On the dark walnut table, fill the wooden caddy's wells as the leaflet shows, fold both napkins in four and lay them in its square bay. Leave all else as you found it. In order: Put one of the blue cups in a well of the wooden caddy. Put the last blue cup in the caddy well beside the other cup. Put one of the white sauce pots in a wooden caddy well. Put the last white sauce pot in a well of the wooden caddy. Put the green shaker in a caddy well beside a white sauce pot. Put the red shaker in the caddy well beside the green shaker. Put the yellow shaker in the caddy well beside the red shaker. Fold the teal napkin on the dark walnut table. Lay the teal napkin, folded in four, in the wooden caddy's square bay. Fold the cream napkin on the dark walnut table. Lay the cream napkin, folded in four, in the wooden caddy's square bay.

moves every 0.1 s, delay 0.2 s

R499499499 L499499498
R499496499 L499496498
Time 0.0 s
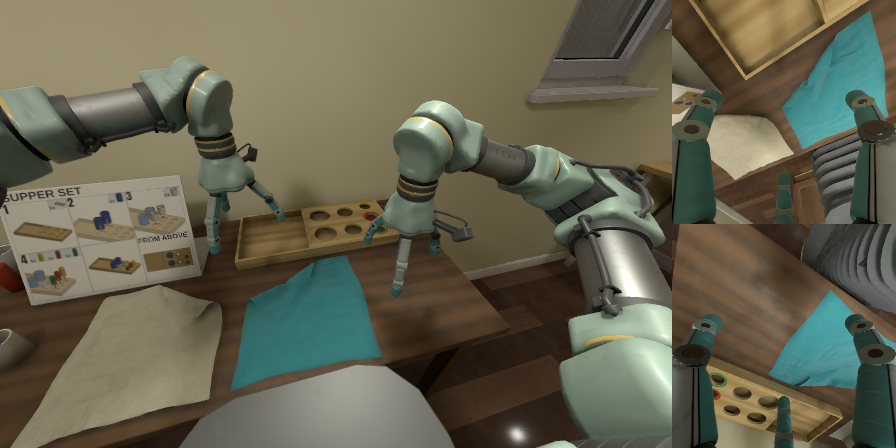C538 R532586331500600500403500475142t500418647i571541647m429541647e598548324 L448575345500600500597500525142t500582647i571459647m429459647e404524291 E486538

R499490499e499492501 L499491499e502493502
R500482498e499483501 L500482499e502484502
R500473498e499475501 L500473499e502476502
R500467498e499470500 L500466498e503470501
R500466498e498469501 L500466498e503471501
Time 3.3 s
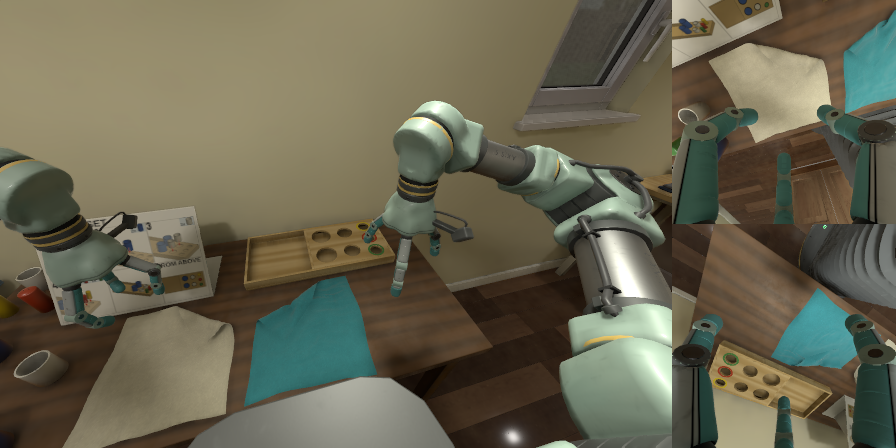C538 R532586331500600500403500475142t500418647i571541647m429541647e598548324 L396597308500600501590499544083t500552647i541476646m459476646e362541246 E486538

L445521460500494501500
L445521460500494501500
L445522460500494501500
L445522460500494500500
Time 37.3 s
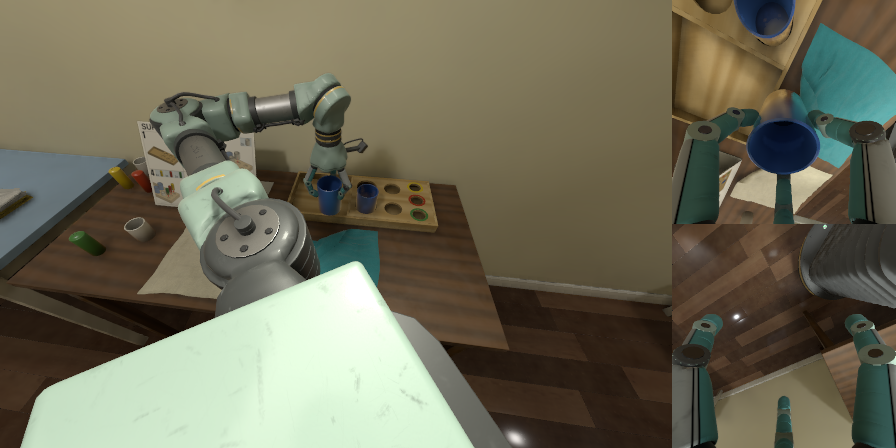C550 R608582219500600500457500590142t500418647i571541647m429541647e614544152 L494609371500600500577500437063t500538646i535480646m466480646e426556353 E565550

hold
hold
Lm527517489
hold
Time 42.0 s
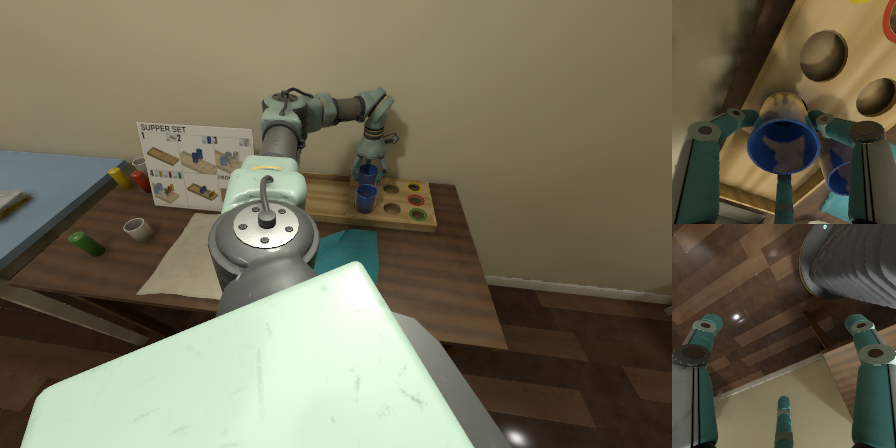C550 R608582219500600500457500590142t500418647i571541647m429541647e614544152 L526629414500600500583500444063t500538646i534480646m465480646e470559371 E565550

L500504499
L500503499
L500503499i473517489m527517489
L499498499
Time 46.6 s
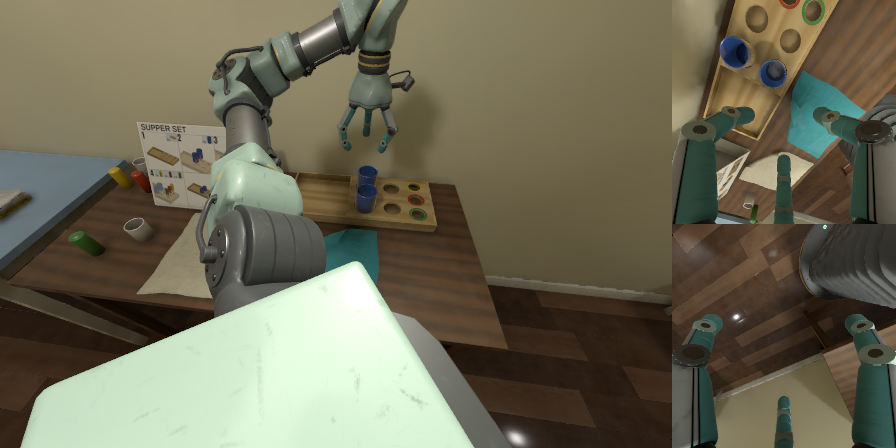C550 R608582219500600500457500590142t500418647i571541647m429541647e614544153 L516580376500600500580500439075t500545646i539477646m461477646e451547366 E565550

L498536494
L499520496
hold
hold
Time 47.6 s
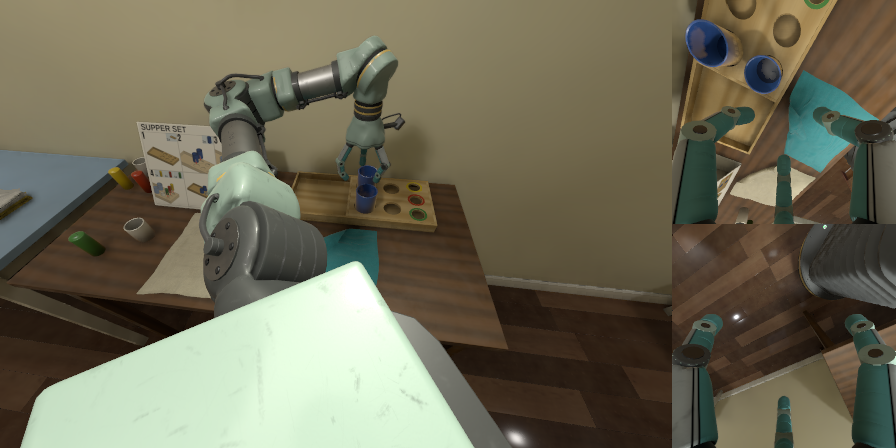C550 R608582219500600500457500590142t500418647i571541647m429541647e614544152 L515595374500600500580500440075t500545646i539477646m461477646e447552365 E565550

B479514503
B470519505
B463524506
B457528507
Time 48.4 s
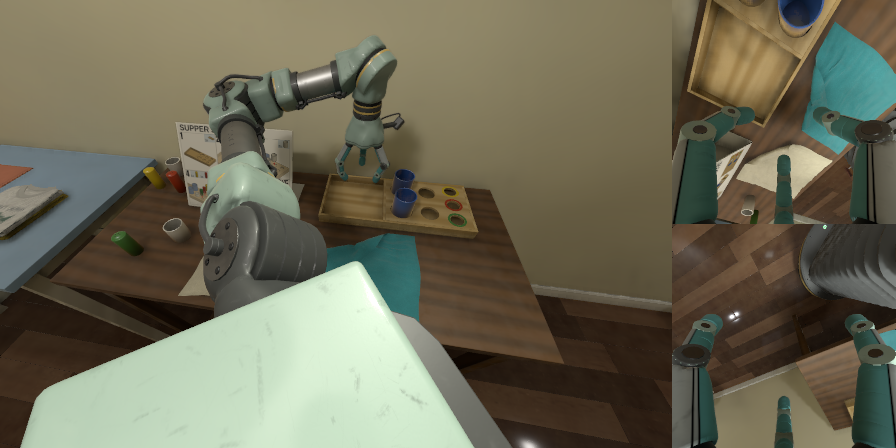C550 R608582219500600500457500590142t500418647i571541647m429541647e613544152 L515595374500600500579500439075t500545646i539477646m461477646e446552365 E565550

B443537509
B444536509
B448534509
B452531508
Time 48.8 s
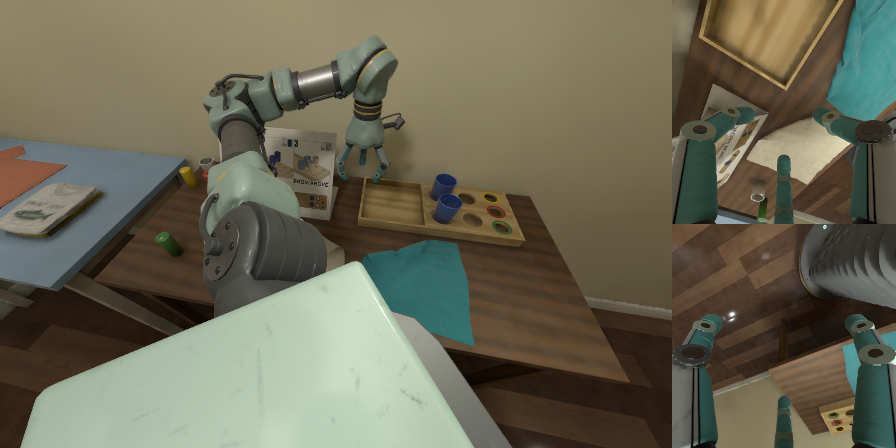C550 R608582219500600500457500590142t500418647i571541647m429541647e614544152 L515595374500600500579500439075t500545646i539477646m461477646e447552365 E565550

B457528507
B464524506
B471519505
B479513504
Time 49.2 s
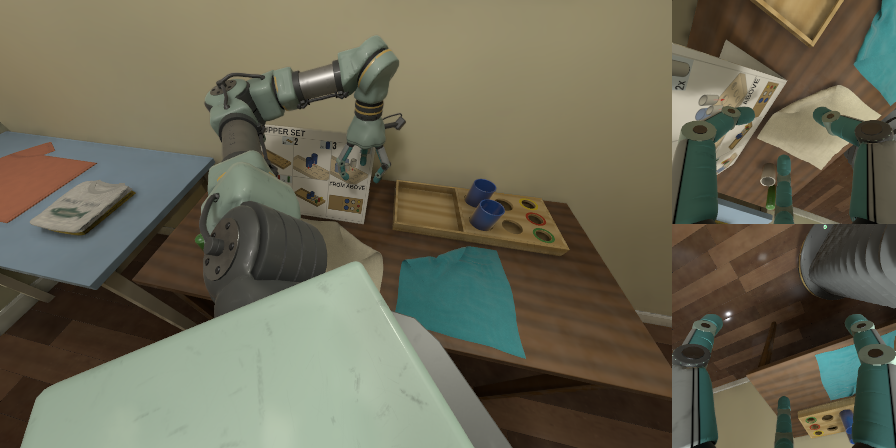C550 R609582219500600500457500590142t500418647i571541647m429541647e615544152 L516595374500600500579500439075t500545646i539477646m461477646e449552365 E565550

B488508502
B495504501
B494504501
L501499499 B488510502
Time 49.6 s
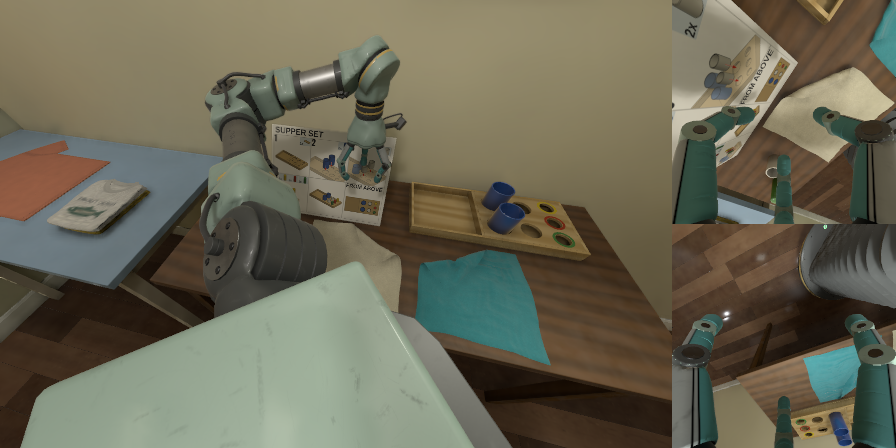C550 R609582219500600500457500590142t500418647i571541647m429541647e615544152 L516595374500600500579500439075t500545646i539477646m461477646e449552365 E565550

B479517503
B471524505
B464529507
B458534508
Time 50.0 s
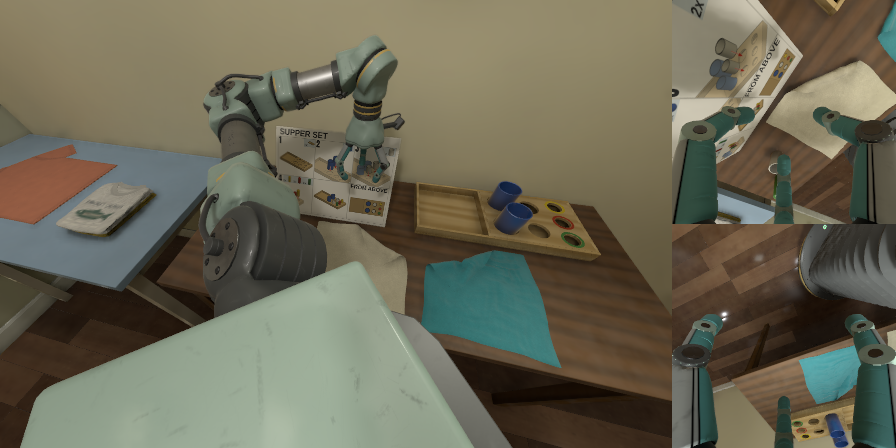C550 R607582219499600500457499590142t500418647i571541647m429541647e611544153 L514595374499600500579501439075t500545646i539477646m461477646e444553366 E565550

B454537508
B451539508
B448541509
B447542509
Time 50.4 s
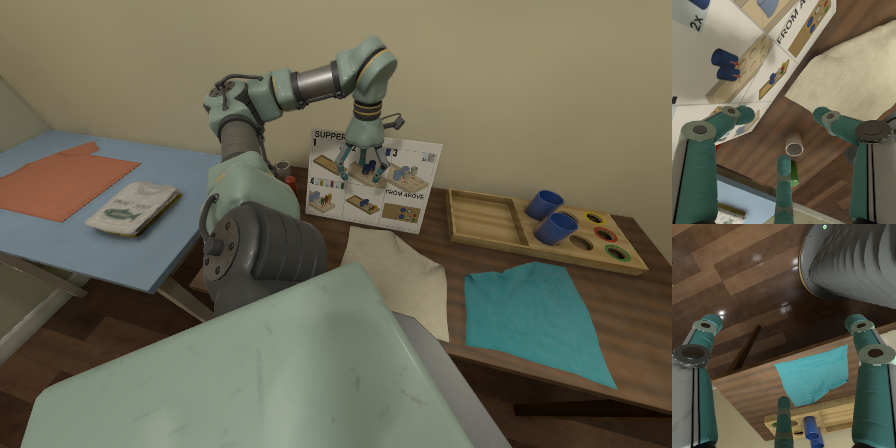C550 R608582219500600500457500590142t500418647i571541647m429541647e614544152 L515595374500600500579500439075t500545646i539477646m461477646e447552365 E565550

B448542509
B449541509
B452539509
B456535508
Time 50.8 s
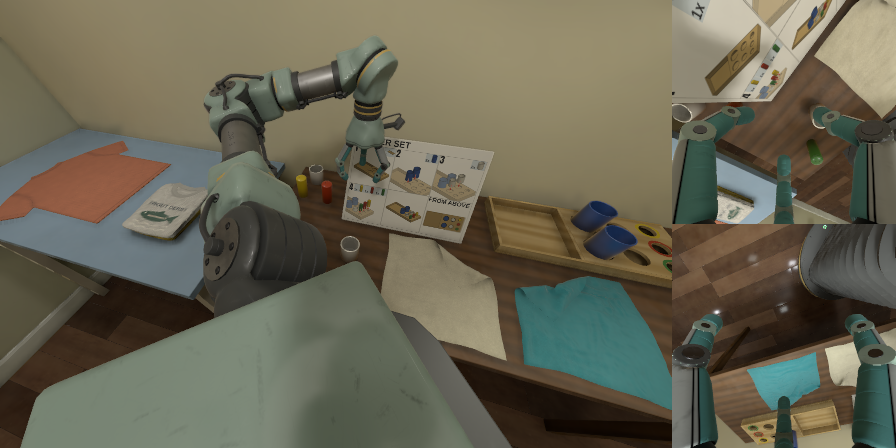C550 R608582219500600500457500590142t500418647i571541647m429541647e614544152 L515595374500600500579500439075t500545646i539477646m461477646e448552365 E565550

B462531507
B468526505
B475520504
B483514503
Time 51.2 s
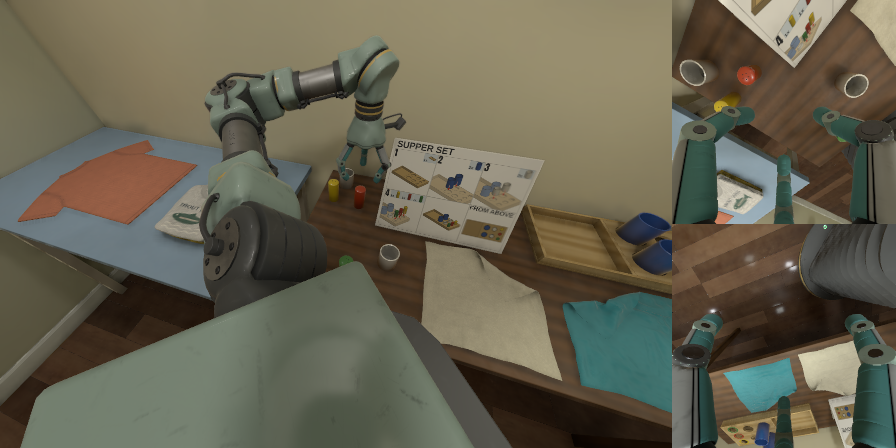C550 R609582219500600500457500590142t500418647i571541647m429541647e615544152 L516595374500600500579500439075t500545646i539477646m461477646e449552365 E565550

B491507502
hold
hold
hold
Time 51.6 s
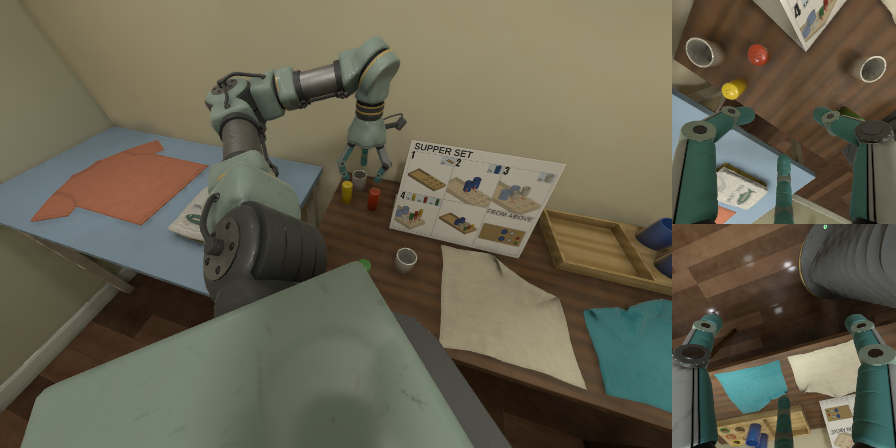C551 R609582219500600500457500590142t500418647i571541647m429541647e615544152 L516595374500600500579500439075t500545646i539477646m461477646e449552365 E565550

hold
hold
hold
hold
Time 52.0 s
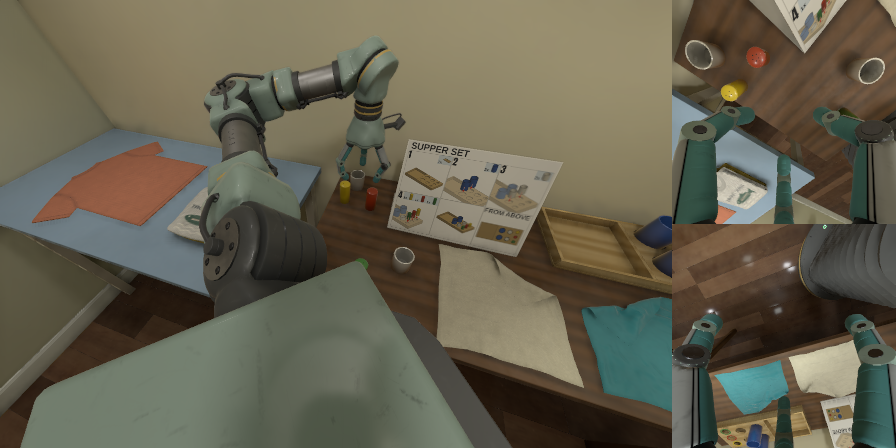C550 R608582219500600500457500590142t500418647i571541647m429541647e613544153 L515595374500600500579500439075t500545646i539477646m461477646e447552365 E565550

hold
hold
L500502504
L500507511
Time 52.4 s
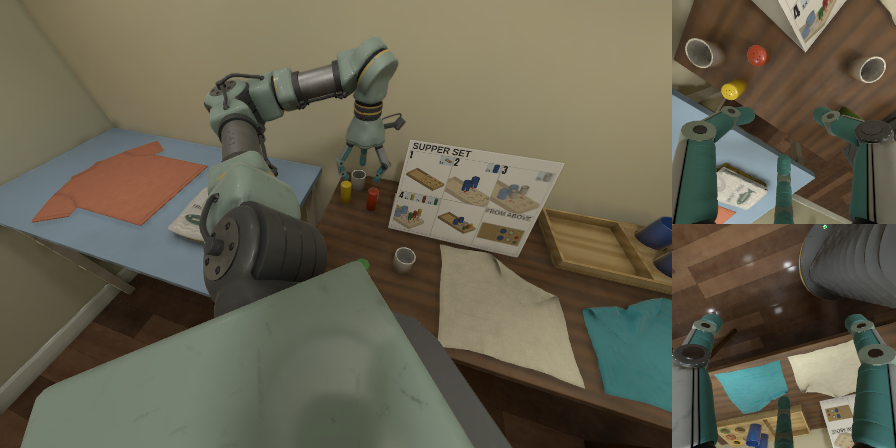C550 R608582219500600500457500590142t500418647i571541647m429541647e614544152 L515595374500600500579500439075t500545646i539477646m461477646e447552365 E565550

L500515524
L502523536
L503529546
L504533551
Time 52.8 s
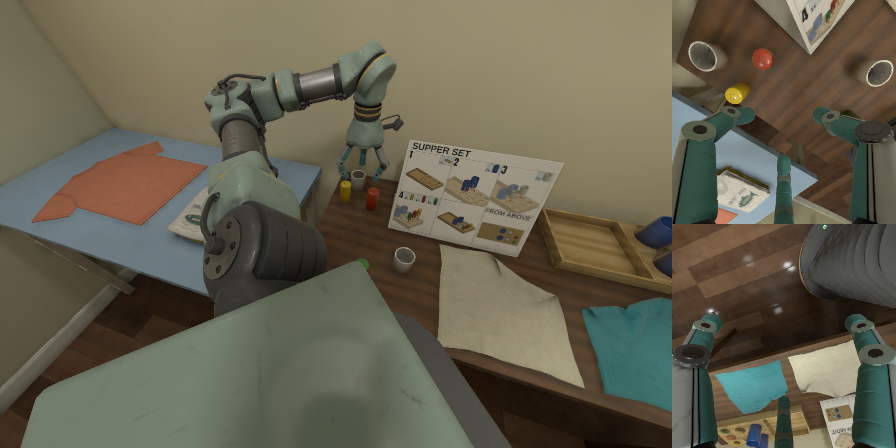C550 R608582219500600500457500590142t500418647i571541647m429541647e614544153 L516601383500600499579500439075t500545646i539477646m461477646e448552366 E565550

L503534554
L503535555
L503535555
L503535554
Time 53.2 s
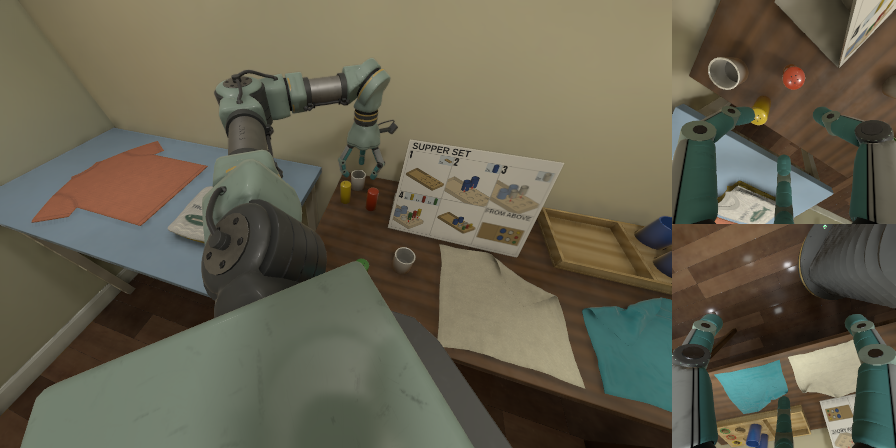C550 R608582219500600500457500590142t500418647i571541647m429541647e614544152 L517611399500600499579500439075t500545646i539477646m461477646e454550367 E565550

L504533552
L503531548
L503524538
L502516527
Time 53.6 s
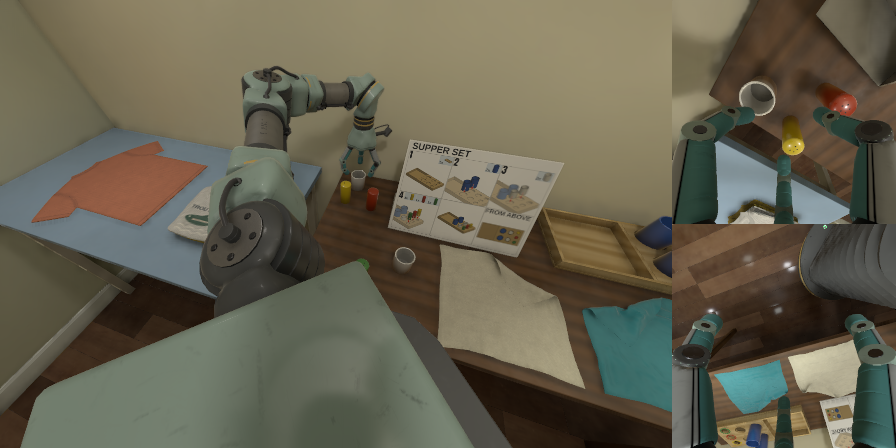C550 R608582219500600500457500590142t500418647i571541647m429541647e614544152 L518623416500600499579500439075t500545646i539477646m461477646e466549370 E565550

L501508515
hold
hold
hold
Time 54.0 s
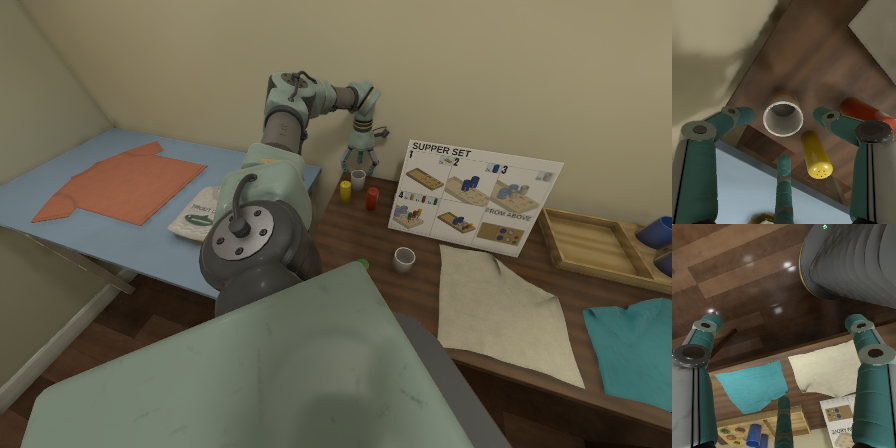C550 R608582219500600500457500590142t500418647i571541647m429541647e613544152 L518628424500600500579500439075t500545646i539477646m461477646e474551371 E565550

hold
L500500498
L500503498
L500511498
L500518499
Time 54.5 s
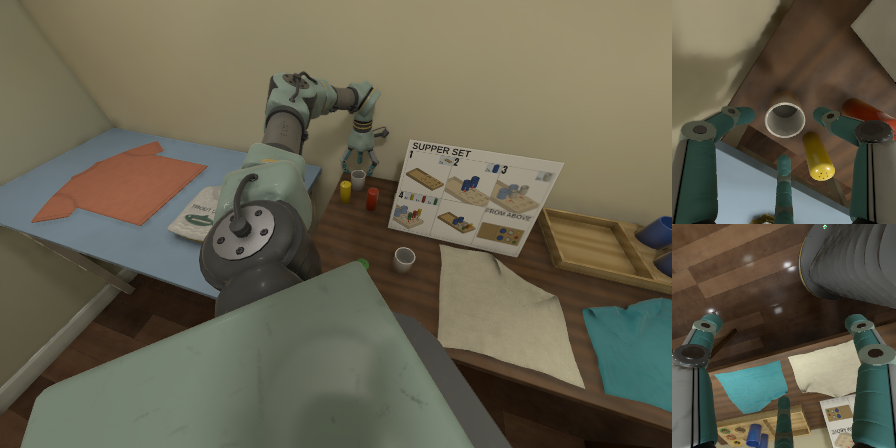C550 R608582219500600500457500590142t500418647i571541647m429541647e614544152 L518629424500600500579500439075t500545646i539477646m461477646e474551371 E565550

L500522499
L500520499501500500500
L500515498
L499509498
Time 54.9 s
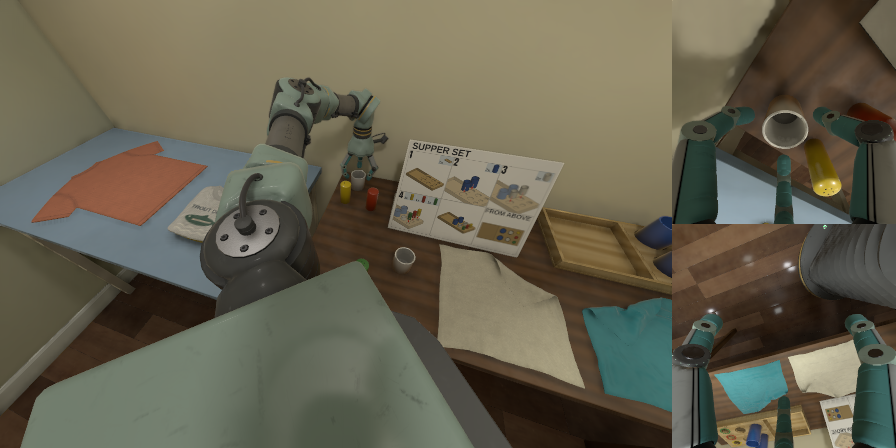C550 R608582219500600500457500590142t500418647i571541647m429541647e614544152 L518635424500600500579500439075t500545646i539477646m461477646e476554371 E565550

L499504498
hold
hold
Lt500496500i497502500m503502500
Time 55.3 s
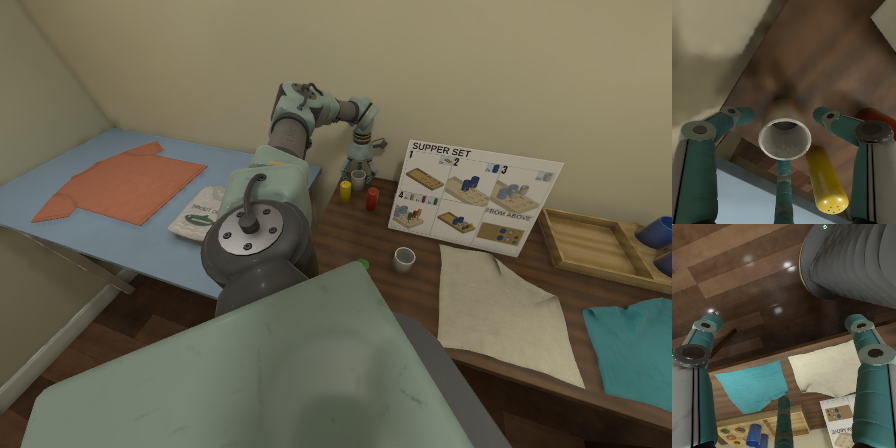C550 R608582219500600500457500590142t500418647i571541647m429541647e614544152 L518638424500600501579500439075t500545646i539477646m461477646e476555371 E565550

Lt500495500i496503500m504502500
Lt500495500m504502500
Lt500495500i496502500m504502500
Lt500495500i496502500m504503500
Lt500495500i496502500m504503500
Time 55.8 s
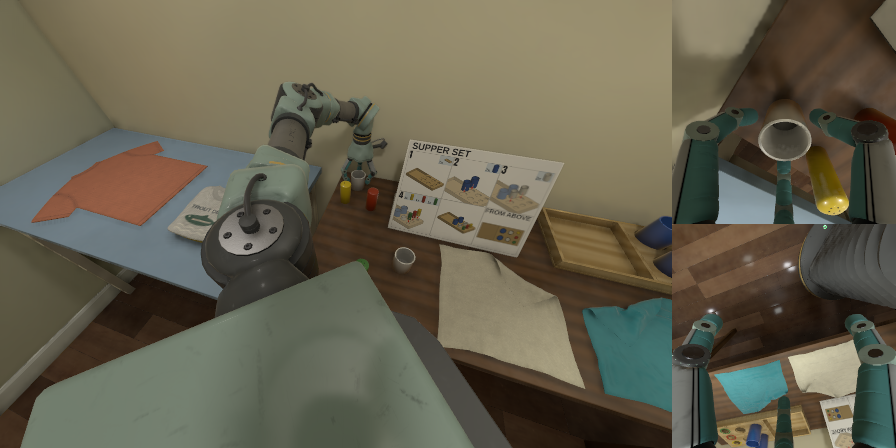C550 R608582219500600500457500590142t500418647i571541647m429541647e614544152 L518638424500600501579500439065t500540646i535480646m465479646e476555371 E565550

Lt500495500i496502500m504503500
Lt500495500i496502500m504502500
Lt500495500i496502500m504502500
Lt500501500i496503500m501500500
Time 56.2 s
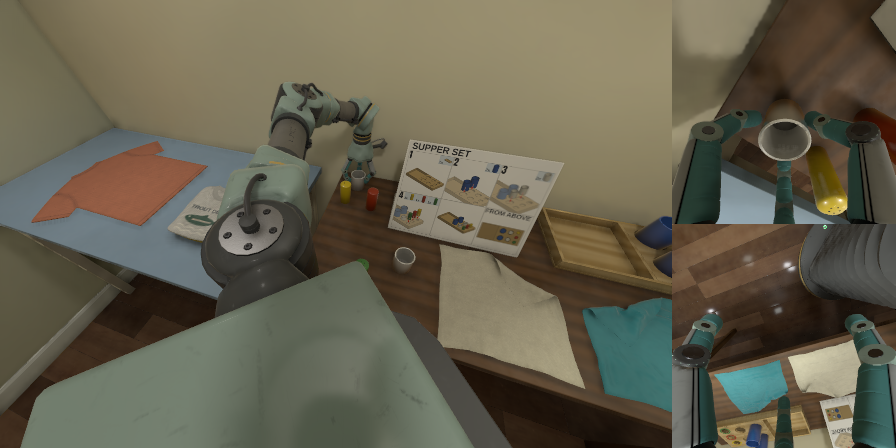C550 R608582219500600500457500590142t500418647i571541647m429541647e614544152 L518638424500600501579500439054t500534646i531482646m469482647e476555371 E565550

Lt500499500i499501500m501501500
Lt500491497i489506496m512507496
Lt500481493i480511491m522513491
Lt500477491i473515487m528516487
Lm527516487
L499495498i475515488
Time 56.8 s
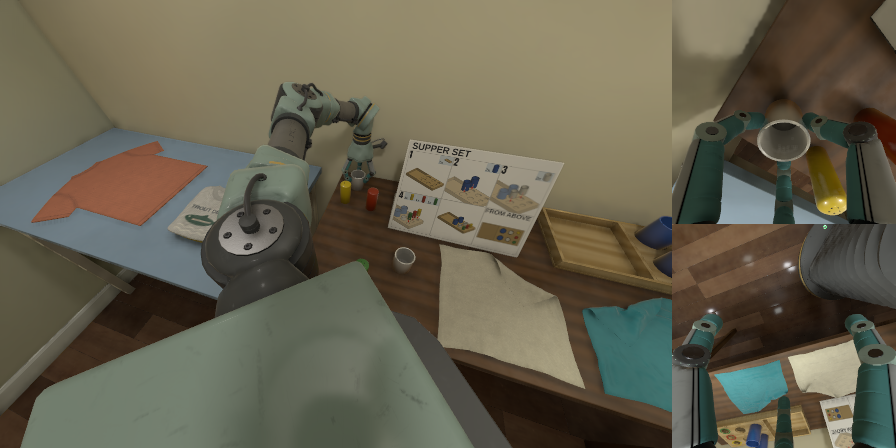C550 R608582219500600500457500590142t500418647i571541647m429541647e614544152 L518638424500600501579500439049t500531646i528483646m471483646e476555371 E565550

L499491498
L499484498
L500478498
L500476498
L500478498
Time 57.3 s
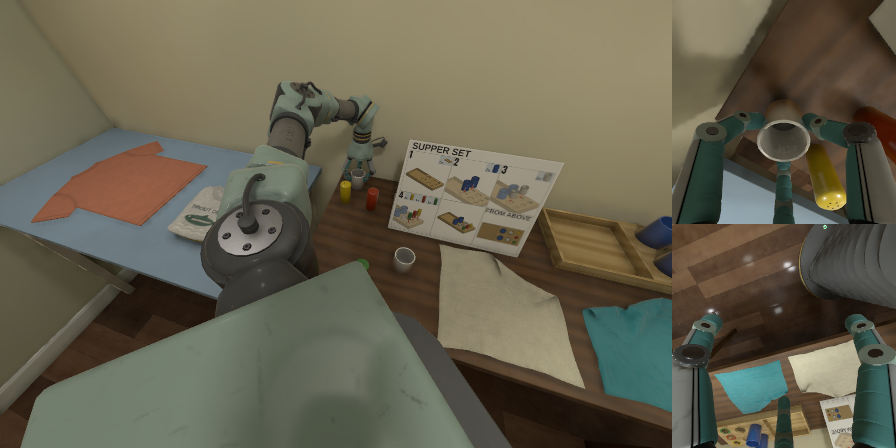C550 R608582219500600500457500590142t500418647i571541647m429541647e614544152 L518636424500600501579500439049t500531646i528483646m471483646e475554371 E565550

L499485499
L499491499
hold
hold
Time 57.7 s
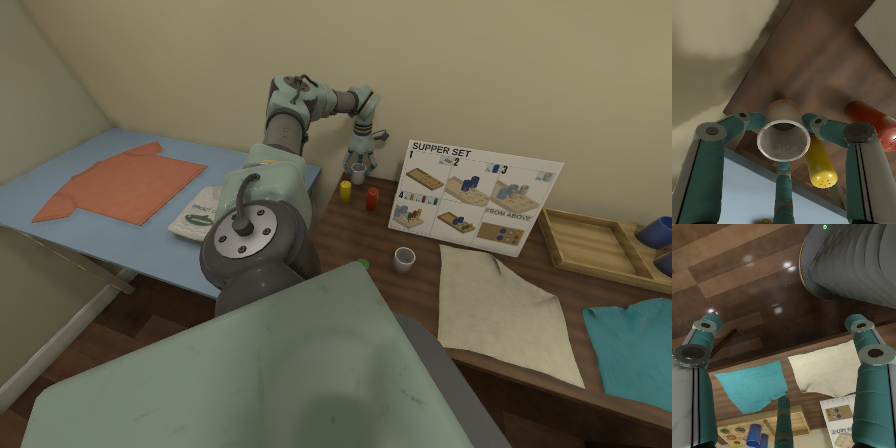C550 R608582219500600500457500590142t500418647i571541647m429541647e614544152 L518630424500600501579500439049t500531646i528483646m471483646e474552371 E565550

hold
L498492494
L497484489500499500500
L494470479500498500500i475516488m526517487
L491458471500497500500
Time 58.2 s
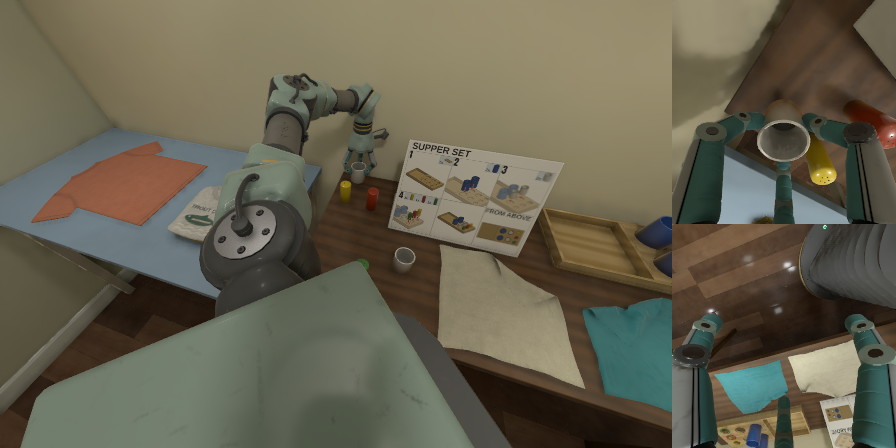C550 R608582219500600500457500590142t500418647i571541647m429541647e614544152 L518629423500600501579500439049t500531646i528483646m471483646e472551371 E565550

L489449464500496500500
L488446460500495500500
L487448456500495500500
L486454452500494500500
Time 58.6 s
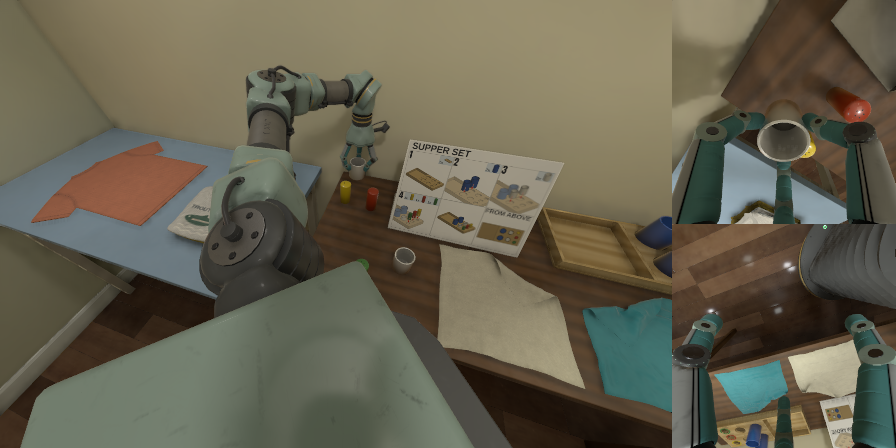C550 R608582219500600500457500590142t500418647i571541647m429541647e614544152 L516616414500600501581500442049t500531646i528484646m471483646e459549369 E565550

L484464447499494501500
L483474443499493501500
L482484440499493501500
L482491440499493500500
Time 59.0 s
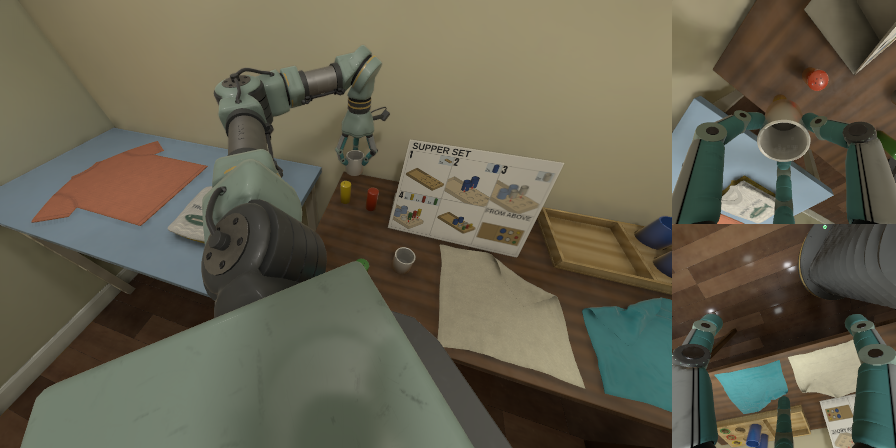C550 R608582219500600500457500590142t500418647i571541647m429541647e614544152 L511602399500600501585500447049t500531646i528484646m471483646e448552365 E565550

L484495450499494500500
L488497462
L493498478
hold
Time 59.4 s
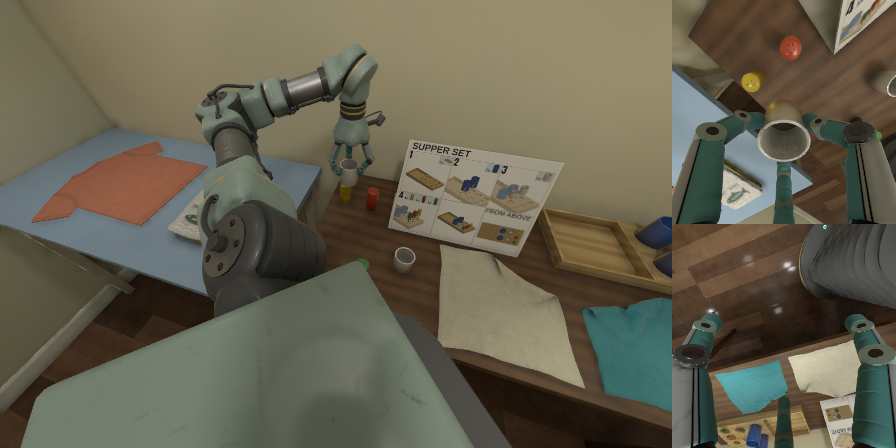C550 R608582219500600500457500590142t500418647i571541647m429541647e614544152 L507599381500600501589500454049t500531646i528484646m471483646e440558362 E565550

L499499496500499500500
hold
Lm525518487
hold
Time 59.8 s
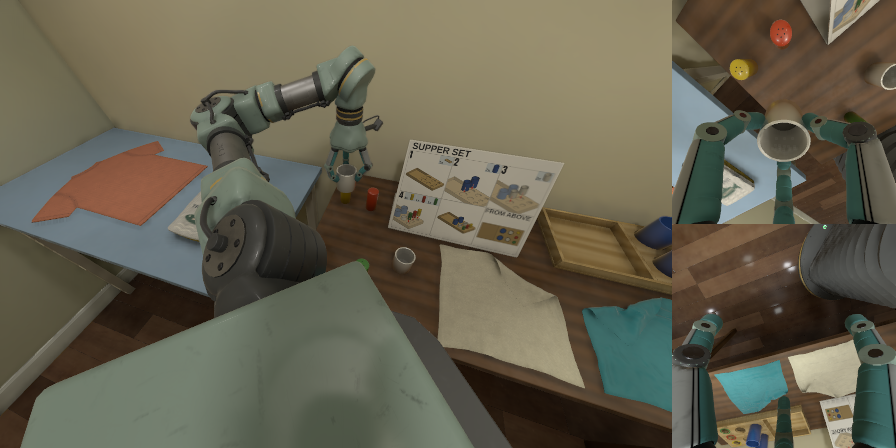C550 R608582219500600500457500590142t500418647i571541647m429541647e614544152 L506600377500600500589500455049t500531646i528484646m471483646e439558361 E565550

B502499500
B507495499
B514489498
B521482497
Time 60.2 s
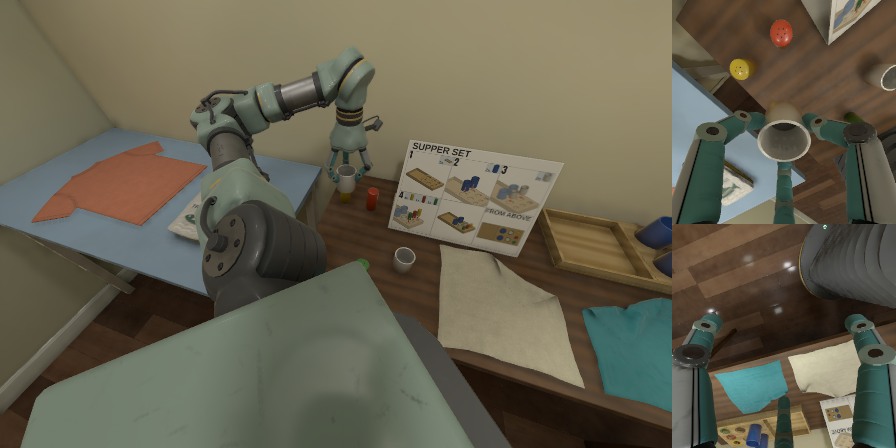C550 R608582219500600500457500590142t500418647i571541647m429541647e615544152 L506600377500600500589500455049t500531646i527484646m471484646e441558361 E565550

B529477496
B535472494
B541468493
Li476516489m526517487 B545464493
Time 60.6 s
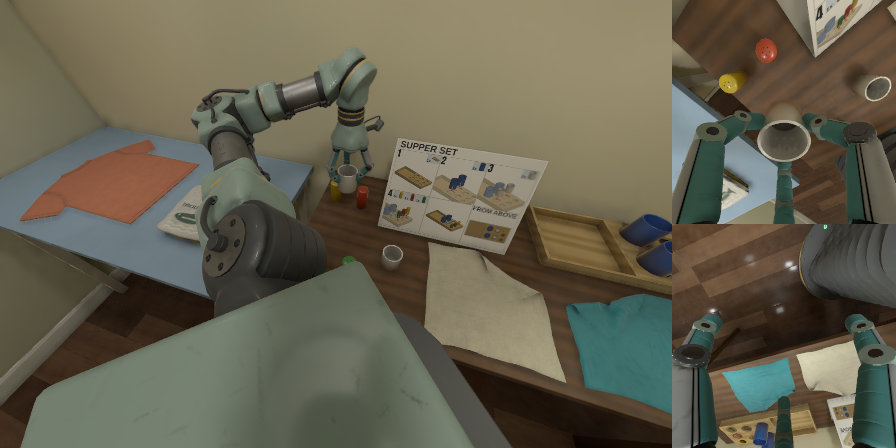C550 R609582219500600500457500590142t500418647i571541647m429541647e617544151 L507600377500600500589500455049t500531646i527484646m471484646e444558361 E565550

B549461493
B551458492
B553457492
B554457492
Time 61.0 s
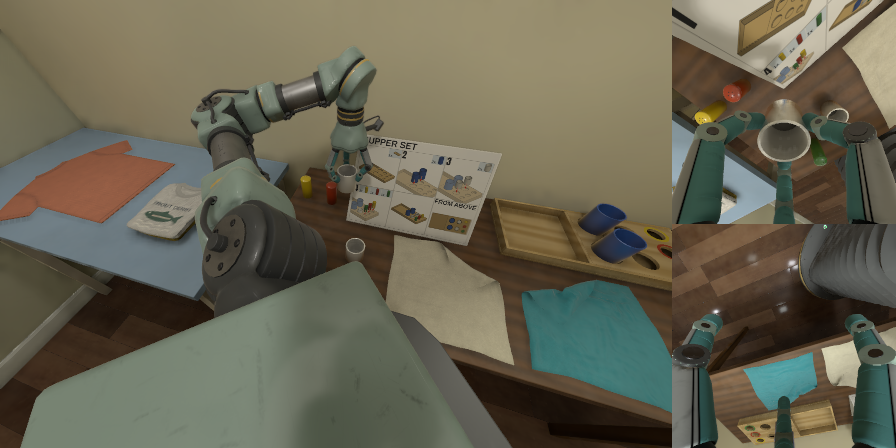C550 R609582219500600500457500590142t500418647i571541647m429541647e618544151 L506600377500600500589500455049t500531646i527484646m471484646e444558361 E565550

B554457491
B552458491
B549460492
B546463493
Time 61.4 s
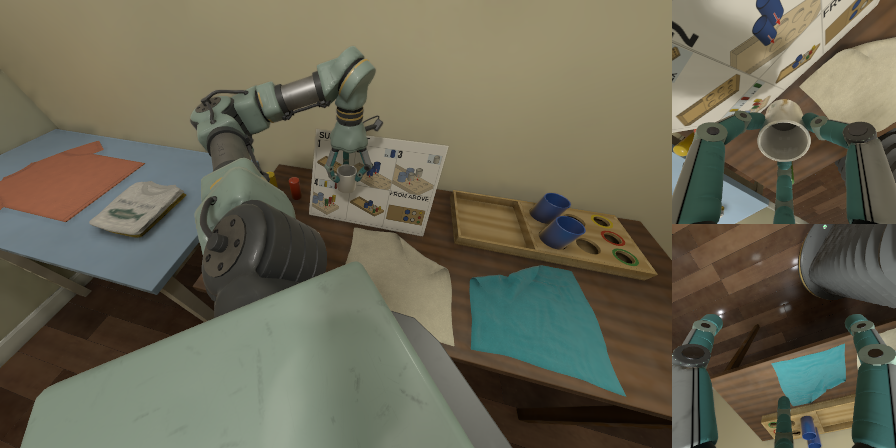C550 R608582219500600500457500590142t500418647i571541647m429541647e617544151 L505600377500600500589500455049t500531646i527484646m471484646e443558361 E565550

B542467494
B537471495
B530476495
R497498500 Li477517488 B524481496
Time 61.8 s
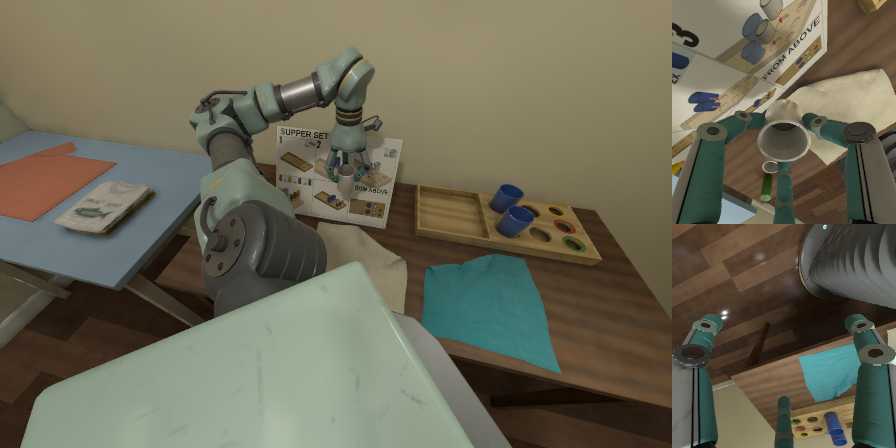C550 R607582219499600500457500590142t500418647i571541647m429541647e615544152 L505599377500600500589500455049t500531646i527484646m471484646e440559361 E565550

B517487497
B509493499
B504497500
B506496499
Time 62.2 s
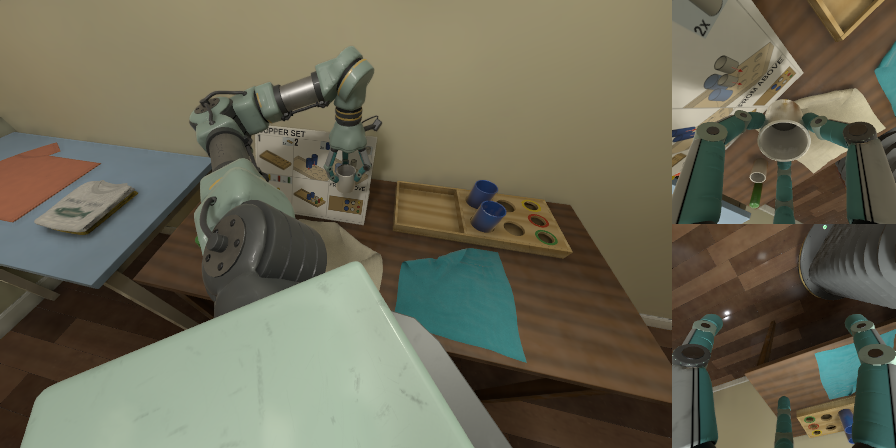C550 R607582219499600500457500590142t500418647i571541647m429541647e613544153 L505599377500600500589501455049t500531646i528484646m471484646e437559362 E565550

B513491498
B521485497
B529480496
B536476494
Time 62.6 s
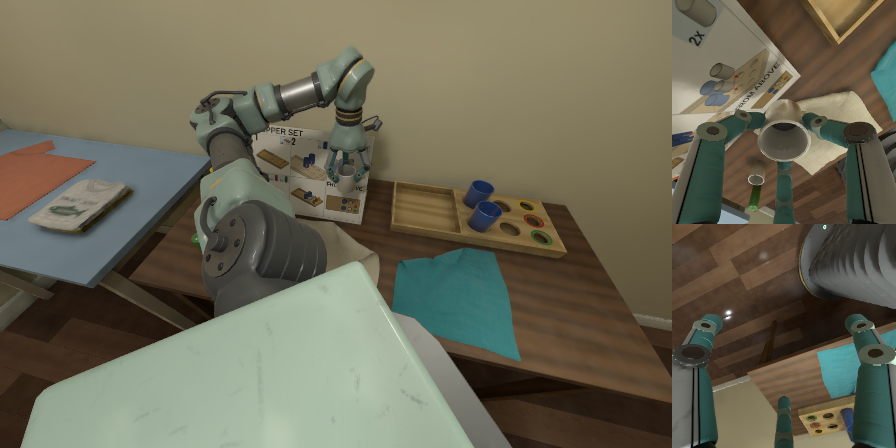C551 R609581219501600500457500590142t500418647i571541647m429541647e618544151 L507600377501600500589499455049t500531646i528484646m471484646e444558361 E565550

B542472494
B546468493
B550466493
L498497498500500500500 B553464492
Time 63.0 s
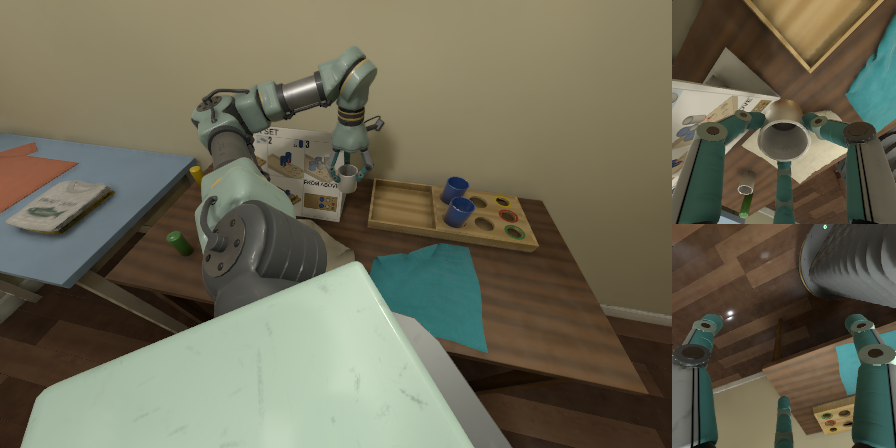C550 R609582219500600500457500590142t500418647i571541647m429541647e617544151 L506600377500600500589500455049t500531646i528484646m471484646e443558361 E565550

B555462491
B556461491
L500498498 B556462492
B554463492
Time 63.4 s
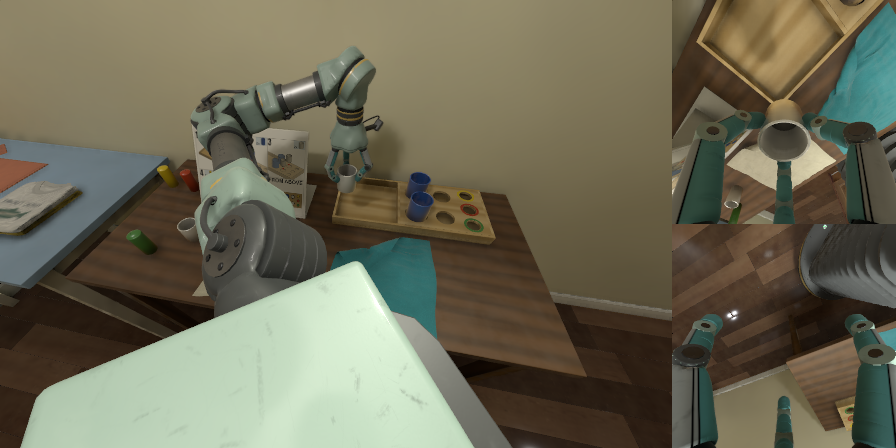C550 R608582219500600500457500590142t500418647i571541647m429541647e618544151 L506600377500600500589500455049t500531646i528484646m471484646e444558361 E565550

B552464492
B549466492
B544470493
B539474494
